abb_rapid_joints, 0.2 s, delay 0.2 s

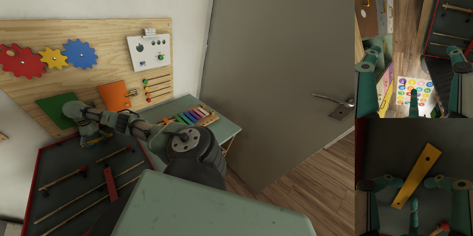R joints 62 28 -36 47 86 -120 -93, 626 -381 13, 0 0 -100, -74 68 0, 48, tips 0 -32 133, 28 16 133, -28 16 133. L joints 113 19 -103 70 -105 113 -78, 578 117 291, 0 0 -100, 0 -100 0, 142, tips 0 82 147, 71 -41 147, -71 -41 147. Torso joints 247. Base. Head -75 41. Camera 49 -82 590, 20 -72 -66, -96 -27 1
T_ROB_R: MoveAbsJ [61.8,28.5,-36.5,46.7,86.5,-120.3,-93.2], vmax, fine, tool0;
T_ROB_R: g_MoveTo 47.8;
T_ROB_R: Set_thumb [0.0,-32.0,132.7];
T_ROB_R: Set_index [27.8,15.7,132.7];
T_ROB_R: Set_middle [-27.7,15.8,132.6];
T_ROB_L: MoveAbsJ [113.2,19.1,-103.2,70.1,-105.1,113.2,-78.2], vmax, fine, tool0;
T_ROB_L: g_MoveTo 142.1;
T_ROB_L: Set_thumb [0.0,82.0,146.6];
T_ROB_L: Set_index [71.1,-41.0,146.5];
T_ROB_L: Set_middle [-71.1,-41.0,146.5];
Set_torso [247.1];
Set_base [0.0,0.0,0.0];
Set_head [-74.6,41.4];

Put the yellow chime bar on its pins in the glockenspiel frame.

T_ROB_R: MoveAbsJ [61.1,28.2,-36.6,45.9,85.0,-118.0,-94.8], vmax, fine, tool0;
T_ROB_R: Set_index [27.2,15.8,132.8];
T_ROB_R: Set_middle [-27.2,15.9,132.7];
T_ROB_L: MoveAbsJ [113.2,19.0,-103.3,69.9,-105.1,113.2,-78.3], vmax, fine, tool0;
Set_base [0.1,0.0,0.0];
Set_head [-74.4,41.5];
